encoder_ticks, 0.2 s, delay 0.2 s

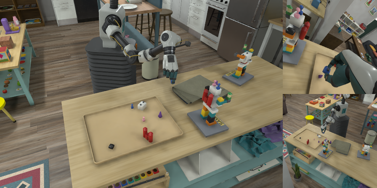R joints 61 43 70 -5 -104 46, 493 -649 234, 1 -2 -100, 18 -98 3, 7, tips 15 33 124, 16 65 125, 7 45 63, -10 42 56, -22 42 51. Torso joints 262. Base. Camera 448 -1549 833, -11 78 -62, 99 13 -1
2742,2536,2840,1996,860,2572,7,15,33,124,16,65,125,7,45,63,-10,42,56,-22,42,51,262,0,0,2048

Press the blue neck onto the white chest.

2842,2511,2798,1944,840,2502,0,18,46,121,18,51,121,7,45,63,-10,43,56,-21,41,51,262,0,0,2048
